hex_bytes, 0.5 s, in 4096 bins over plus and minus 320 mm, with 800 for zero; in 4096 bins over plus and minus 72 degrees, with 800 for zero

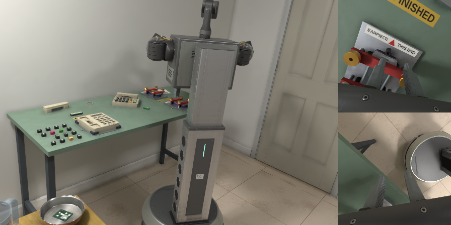R 380 596 1973, 0 100 0, 26 0 -97, 36. L 122 624 2070, 0 100 0, 52 0 86, 34. Base. Camera 692, 4 35 94, 99 -10 0

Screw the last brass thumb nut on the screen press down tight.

800800800800800800AC475D899802800800800B158028007FF
